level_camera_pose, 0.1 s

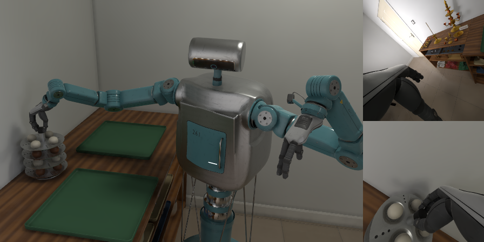R -625 614 1361, 0 100 0, -94 0 33, 22, tips 15 27 124, 21 64 125, 4 64 125. L 307 439 778, 0 100 0, 65 0 76, 96, tips 15 12 123, 21 -106 124, 4 -106 125. Base. Camera 841, 1 38 92, 100 -2 0
R344654590500600500406500533022t500500500i500500500m500500500 L577610445500600500565500576096t500500500i500500500m500500500 B500500500

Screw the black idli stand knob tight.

R344654590500600499431500573008t501512497i500493498m500495498
